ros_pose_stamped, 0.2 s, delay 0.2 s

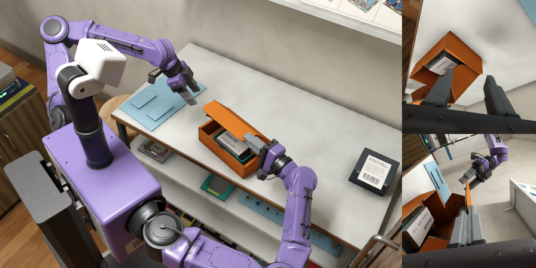R 475 -125 190, -4 100 1, 12 0 99, 2. L 472 143 174, 36 -36 -86, 76 65 5, 53. Base. Camera -122 -623 1131, 40 49 -77, 77 -63 0
right_pose: {position: {x: 0.4750, y: -0.1250, z: 0.1900}, orientation: {x: -0.028, y: -0.705, z: -0.707, w: 0.054}}
right_gripper: {position: 0.0019}
left_pose: {position: {x: 0.4725, y: 0.1431, z: 0.1737}, orientation: {x: 0.411, y: 0.873, z: -0.088, w: 0.246}}
left_gripper: {position: 0.0527}
base: {forward: 0.0000, left: 0.0000, turn_left: 0.000}

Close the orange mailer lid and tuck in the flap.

right_pose: {position: {x: 0.4766, y: -0.1248, z: 0.1765}, orientation: {x: 0.101, y: -0.701, z: -0.702, w: -0.075}}
right_gripper: {position: 0.0029}
left_pose: {position: {x: 0.4809, y: 0.1390, z: 0.1846}, orientation: {x: 0.561, y: 0.797, z: -0.113, w: 0.192}}
left_gripper: {position: 0.0940}
